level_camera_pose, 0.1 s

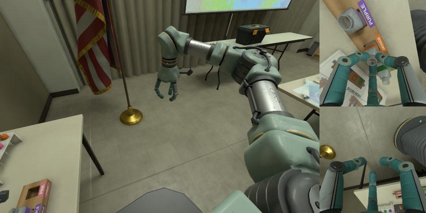R 38 376 531, 0 100 0, -44 0 -90, 35, tips 0 -26 146, 22 13 146, -22 13 146. L -440 549 48, 0 100 0, 92 0 39, 16, tips 0 15 146, 15 -8 146, -14 -8 146. Base. Camera 659, 0 64 77, 100 0 0
R510594383500600500456500410035t500500500i500500500m500500500 L390637262500600500592500539016t500500500i500500500m500500500 B500500500

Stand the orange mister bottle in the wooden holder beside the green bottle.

R509594383500600500456500410035i501500500m499500500 L390638262500600500592500539016t500502500i500499500m500499500
